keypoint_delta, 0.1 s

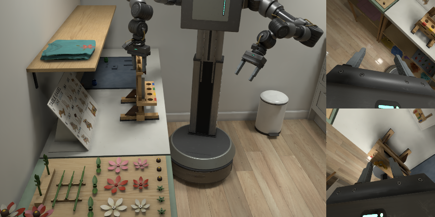R -118 641 1499, 0 100 -1, -86 1 50, 47. L 413 660 1455, -51 78 -36, -58 -1 81, 82. Base. Camera 1734, 0 51 86, 100 -1 0

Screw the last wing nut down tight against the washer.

R499500500470501529531500473 L500500500 B500500500
